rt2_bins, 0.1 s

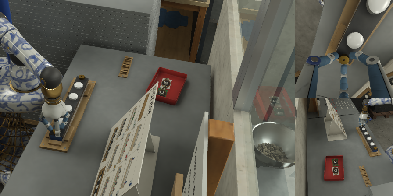R 322 -394 71, 1 -1 -100, 99 -13 1, 32, tips 0 -24 146, 21 12 146, -21 12 146. Base. Camera 653 -1353 1110, 0 76 -65, 99 8 10

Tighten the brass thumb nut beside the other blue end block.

0 128 128 128 127 129 171 196 128 128 128 128 128 128 128 128 128 128 128 128
